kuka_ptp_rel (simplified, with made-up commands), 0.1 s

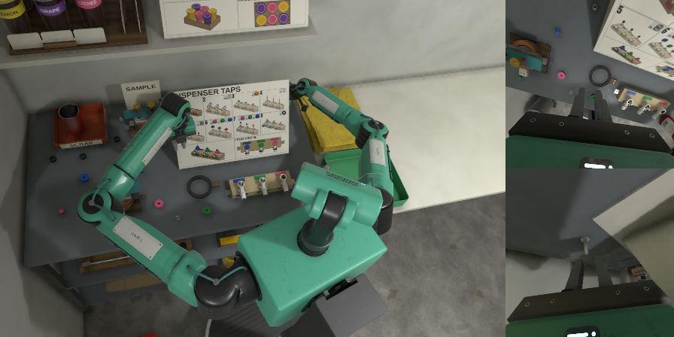R joints 64 44 -74 52 -66 44 -57, 812 -387 58, 51 49 -71, -70 72 0, 23. L joints 84 29 -75 92 -95 102 55, 623 116 263, 0 0 -100, -12 -99 0, 17. Torso joints 726. Base. Camera -152 389 1453, 42 -33 -85, -48 -87 10

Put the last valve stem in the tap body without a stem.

; hold
